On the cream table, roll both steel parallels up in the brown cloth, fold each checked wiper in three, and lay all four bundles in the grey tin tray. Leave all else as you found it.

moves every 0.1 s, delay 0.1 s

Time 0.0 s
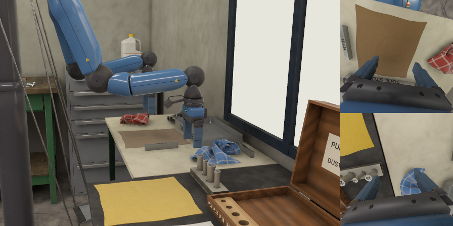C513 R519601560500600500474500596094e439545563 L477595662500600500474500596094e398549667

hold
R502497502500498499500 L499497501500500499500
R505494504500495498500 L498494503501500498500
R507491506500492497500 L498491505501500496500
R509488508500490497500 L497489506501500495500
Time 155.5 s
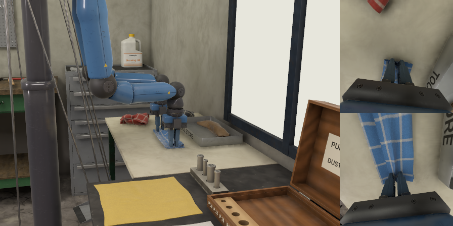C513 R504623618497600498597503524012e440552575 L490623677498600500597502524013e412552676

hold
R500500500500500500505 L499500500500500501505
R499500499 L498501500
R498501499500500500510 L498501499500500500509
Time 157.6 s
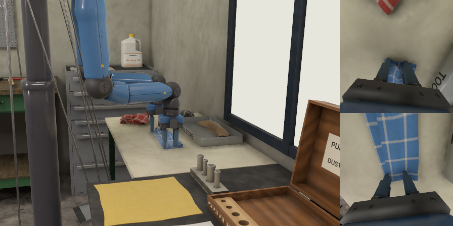C513 R501622617498600499597502524035e437552573 L486622676498600500597502524035e408552676

R500493501501498500500 L500494499
R500491501501497500500 L500492499499500500500
R500490501501496500500 L500491499
R501491501501496499500 L501492499500499500488
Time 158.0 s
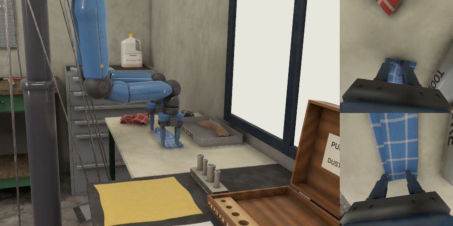C513 R501620617498600499596502527050e436552573 L486620675498600499597503524035e408552676

R501493501500496499500 L501494498
R501494502500495499500 L501496498500500500500
R501496502501493500500
R500497502500492500500 L501500498
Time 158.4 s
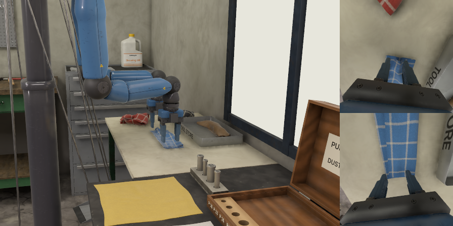C513 R501616618499600500594500534050e435552573 L486617675498600499597503524027e408552676

R500497502500491500500 L502500497
R500498502500489500500 L502500497
R501498502500487500500 L502500498
R501498503500486500500 L502500498
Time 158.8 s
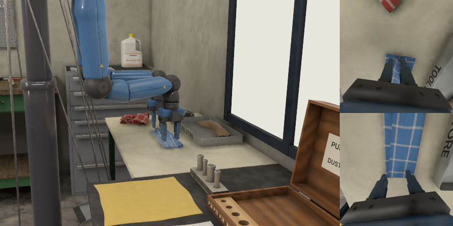C513 R501615618499600500588501547050e436552573 L487617673498600499597503524023e408552676

R500499503500485500500 L502500497
R500499503500484500500 L502500497
R500499503500484500500 L502501497
R500499502500484500500 L502501498
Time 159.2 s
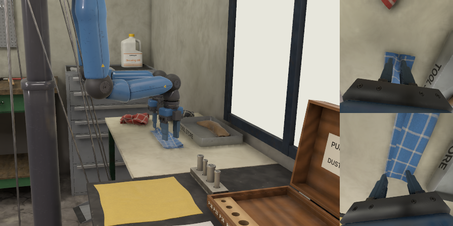C513 R501615620499600500577501564050e437552573 L488617672498600499597503524023e409552675

R500499502500484500500 L502501498
R500499503500484500500
R500500502500485500500
R500500502500485500500 L500500500
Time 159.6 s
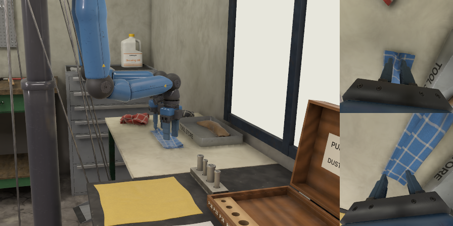C513 R502614621499600500558501581050e437552574 L489618671498600499597503524023e410552675

R500500502500485500500 L500501500
R500501502500484500500 L500502500
R500501502500483500500 L500503500
R500501502500482500500 L500503500
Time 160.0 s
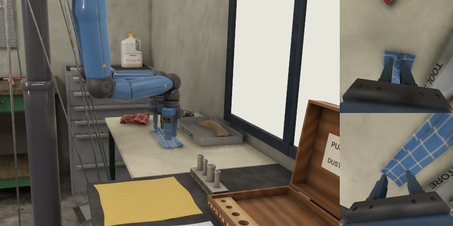C513 R502615622499600500537501593050e438552574 L489618671498600499597503524023e410552675

R500502501500482500500 L500503500
R500502501500483500500 L500503500
R500502502500484500500 L500503500
R500502502500484500500 L501503500
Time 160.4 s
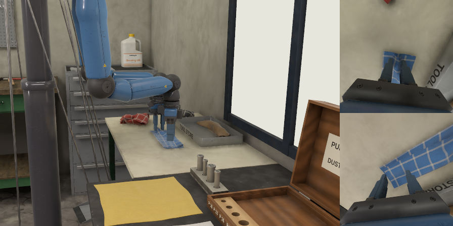C513 R502616622500600499507501600050e438552575 L489620671498600499597503524023e411552675

R500502501500485500500 L501503500
R500502501500488500500 L500503500
R500501501500490500500
R500501500500492500500 L499501500
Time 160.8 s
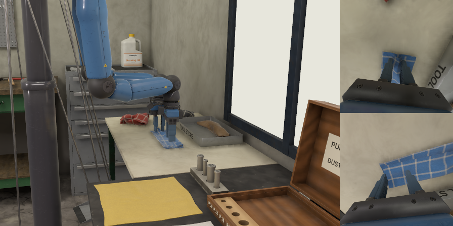C513 R502616623500600499487501599050e439552575 L489621671498600499597503524023e411552675

hold
L500501500
hold
hold
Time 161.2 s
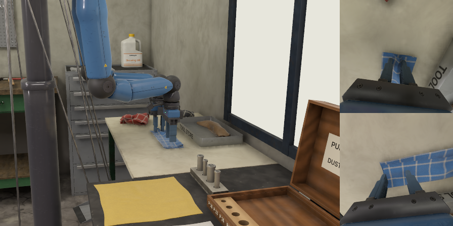C513 R502617623500600499477501597050e439552575 L489622671498600499597503524023e411552675

hold
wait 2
L500501500
hold
L500501500
